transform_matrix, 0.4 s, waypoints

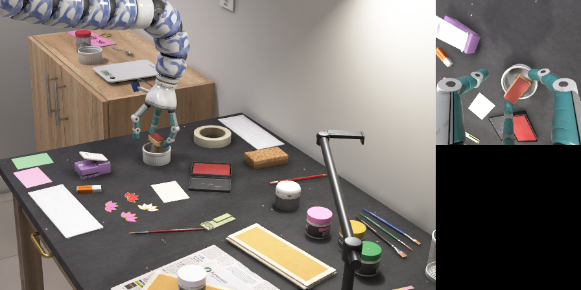R 715 -150 78, -28 0 -96, 96 0 -28, 78, tips 0 -47 146, 41 23 146, -41 24 147. Camera -82 -1808 910, 47 77 -42, 86 -51 4
matrix: -0.005 0.960 -0.278 0.715 1.000 0.005 -0.001 -0.150 0.000 -0.278 -0.961 0.078; gripper: 0.078; thumb: 0.000 -0.047 0.146; index: 0.041 0.023 0.146; middle: -0.041 0.024 0.147

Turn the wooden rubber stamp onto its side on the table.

matrix: -0.005 0.961 -0.277 0.713 1.000 0.005 0.000 -0.150 0.002 -0.277 -0.961 0.076; gripper: 0.058; thumb: 0.000 -0.035 0.146; index: 0.031 0.017 0.147; middle: -0.031 0.018 0.147
